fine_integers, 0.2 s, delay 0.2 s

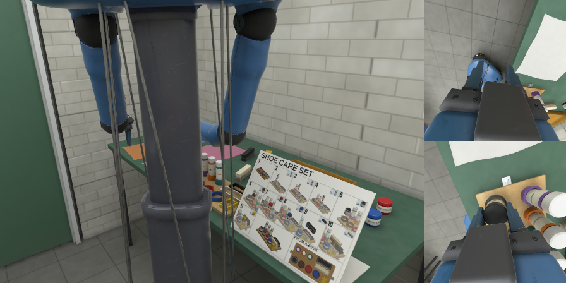R 502 35 80, 21 13 -97, 54 -84 0, 49. L 564 346 182, 0 0 -100, 62 -78 0, 51. Base. Camera -823 -110 680, 94 2 -33, 1 -100 -3
50165,3501,7990,-29286,-8547,-3686,4892,56395,34623,18242,29666,10301,10,5085,0,0,0

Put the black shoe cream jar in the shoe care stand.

50123,3494,7686,-29282,-8546,-3705,3901,56378,34616,18255,29665,10301,11,5085,-6,-12,2
